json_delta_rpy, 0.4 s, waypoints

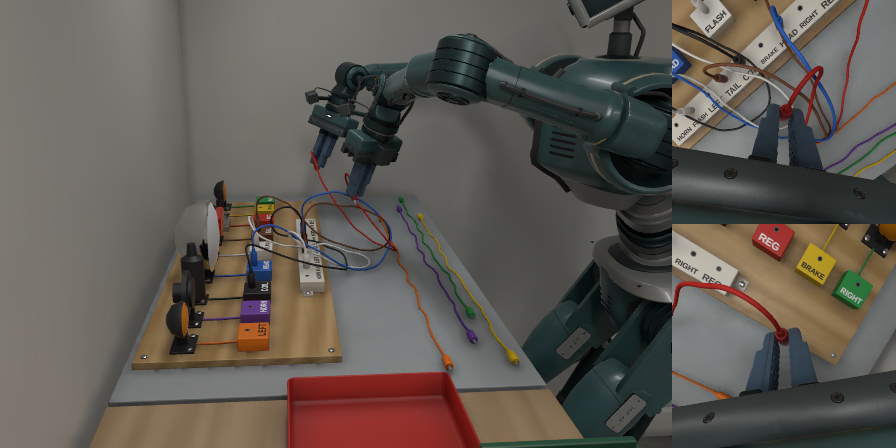R 570 -340 146, 37 13 -92, 72 -67 20, 12. L 487 -72 147, 32 -15 -93, -74 -66 -14, 11. Base. Camera 514 1242 494, 1 -95 -30, -100 -1 0

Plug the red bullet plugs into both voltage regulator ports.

{"right": {"position": {"x": 44.9, "y": 41.3, "z": -5.9}, "rotation": {"roll": 20.4, "pitch": -8.3, "yaw": -13.1}, "grip": 0.00}, "left": {"position": {"x": 37.0, "y": -77.3, "z": -9.1}, "rotation": {"roll": -20.2, "pitch": -9.4, "yaw": 11.3}, "grip": 0.00}}
